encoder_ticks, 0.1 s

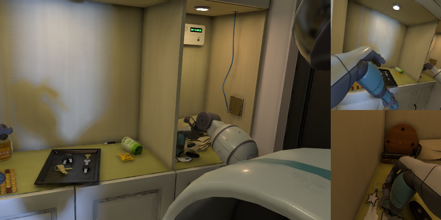R joints 64 28 -12 65 44 -68 21, 944 -379 1030, 13 45 -88, 97 -25 2, 9, tips 25 37 133, 26 77 135, 9 55 82. L joints 43 35 14 106 91 -76 13, 673 311 1258, 8 -83 -55, -89 19 -42, 119, tips 21 14 152, 30 -130 154, 6 -130 154. Torso joints 527. Camera -22 355 1516, 79 -57 -22, -57 -82 6
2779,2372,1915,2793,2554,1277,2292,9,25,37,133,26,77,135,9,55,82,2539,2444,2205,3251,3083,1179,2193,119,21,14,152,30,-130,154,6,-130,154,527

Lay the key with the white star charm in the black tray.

2783,2374,1916,2796,2554,1270,2294,0,25,41,132,28,72,134,9,56,79,2539,2444,2205,3251,3083,1179,2194,119,21,13,152,30,-130,154,6,-130,154,527
